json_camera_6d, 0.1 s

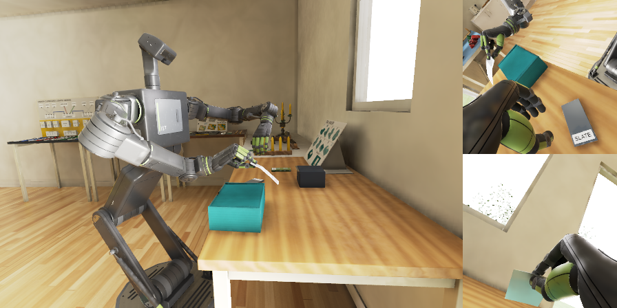R 74 29 810, 92 36 12, 38 -88 -27, 0, tips 16 38 124, 18 49 125, 6 44 64, -10 42 57, -22 41 52. L 133 -10 1144, 4 98 18, 49 -18 85, 31, tips 15 -24 124, 21 -70 125, 4 -70 125, -13 -71 121, -27 -73 109. Base. Camera 360, -4 -98 -18
{"right": {"position": [0.074, 0.029, 0.810], "rotation": [-0.012, -0.296, 0.955, 0.384, -0.883, -0.269], "gripper": 0.000, "thumb": [0.016, 0.038, 0.124], "index": [0.018, 0.049, 0.125], "middle": [0.006, 0.044, 0.064], "ring": [-0.010, 0.042, 0.057], "little": [-0.022, 0.041, 0.052]}, "left": {"position": [0.133, -0.010, 1.144], "rotation": [-0.871, -0.054, 0.488, 0.489, -0.181, 0.853], "gripper": 0.031, "thumb": [0.015, -0.024, 0.124], "index": [0.021, -0.070, 0.125], "middle": [0.004, -0.070, 0.125], "ring": [-0.013, -0.071, 0.121], "little": [-0.027, -0.073, 0.109]}, "base": [0.000, 0.000, 0.000]}

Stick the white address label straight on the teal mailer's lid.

{"right": {"position": [0.055, -0.014, 0.796], "rotation": [-0.035, -0.302, 0.953, 0.379, -0.886, -0.266], "gripper": 0.000, "thumb": [0.017, 0.045, 0.122], "index": [0.018, 0.045, 0.124], "middle": [0.006, 0.044, 0.065], "ring": [-0.010, 0.043, 0.057], "little": [-0.021, 0.041, 0.053]}, "left": {"position": [0.134, 0.002, 1.099], "rotation": [-0.898, -0.045, 0.437, 0.437, -0.181, 0.881], "gripper": 0.010, "thumb": [0.015, -0.036, 0.124], "index": [0.021, -0.059, 0.125], "middle": [0.004, -0.059, 0.125], "ring": [-0.013, -0.059, 0.121], "little": [-0.027, -0.061, 0.109]}, "base": [0.000, 0.000, 0.000]}
